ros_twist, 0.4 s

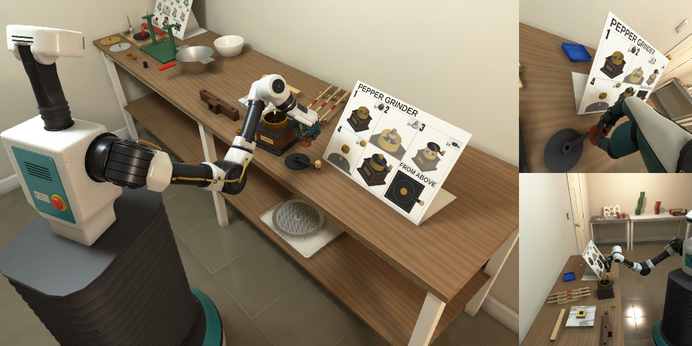R 560 -454 134, 0 0 -100, 32 -95 0, 10, tips 15 33 124, 24 57 126, 6 58 125, -10 42 56, -22 42 51. Base. Camera -467 -807 909, 67 36 -65, 41 -91 -7

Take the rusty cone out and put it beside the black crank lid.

twist: {linear: {x: -0.103, y: -0.158, z: -0.068}, angular: {x: -0.02, y: 0.00, z: 0.29}}
gripper: {position: 0.000}
thumb: {thumb_x: 0.000, thumb_y: 0.000, thumb_z: 0.000}
index: {index_x: 0.000, index_y: 0.000, index_z: 0.000}
middle: {middle_x: 0.000, middle_y: 0.000, middle_z: 0.000}
ring: {ring_x: 0.000, ring_y: 0.000, ring_z: 0.000}
little: {little_x: 0.000, little_y: 0.000, little_z: 0.000}
cmd_vel: {linear: {x: 0.000, y: 0.000}, angular: {z: 0.000}}
